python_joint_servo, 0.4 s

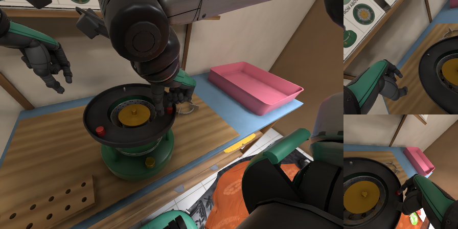R joints 150 42 -111 135 104 -105 141, 350 -153 243, 2 2 -100, 50 -86 -1, 14, tips 15 25 124, 16 66 125, 6 43 74, -10 41 66, -21 39 59. L joints 128 42 -97 110 87 -71 51, 497 59 277, 0 0 -100, -94 34 0, 17, tips 15 -25 124, 15 -69 126, 6 -43 74, -10 -40 66, -21 -39 60. Torso joints 220. Base. Head -29 37. Camera 139 -37 453, 60 -38 -70, -47 -88 8
right.servo_j([2.613, 0.727, -1.934, 2.350, 1.810, -1.830, 2.469])
right.gripper.move(0.014)
right.move_thumb(0.015, 0.025, 0.124)
right.move_index(0.016, 0.066, 0.125)
right.move_middle(0.006, 0.043, 0.074)
right.move_ring(-0.010, 0.041, 0.066)
right.move_little(-0.021, 0.039, 0.059)
left.servo_j([2.241, 0.740, -1.684, 1.928, 1.521, -1.241, 0.896])
left.gripper.move(0.017)
left.move_thumb(0.015, -0.025, 0.124)
left.move_index(0.015, -0.069, 0.126)
left.move_middle(0.006, -0.043, 0.074)
left.move_ring(-0.010, -0.040, 0.066)
left.move_little(-0.021, -0.039, 0.060)
torso.move(0.220)
base.move(0.000, 0.000, 0.000)
head.move(-0.500, 0.649)

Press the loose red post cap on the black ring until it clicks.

right.servo_j([2.610, 0.735, -1.918, 2.321, 1.848, -1.840, 2.430])
right.gripper.move(0.021)
right.move_thumb(0.015, 0.026, 0.124)
right.move_index(0.013, 0.079, 0.127)
right.move_middle(0.007, 0.044, 0.075)
right.move_little(-0.022, 0.039, 0.059)
left.servo_j([2.244, 0.737, -1.683, 1.926, 1.523, -1.244, 0.897])
left.move_thumb(0.015, -0.024, 0.124)
left.move_index(0.015, -0.069, 0.125)
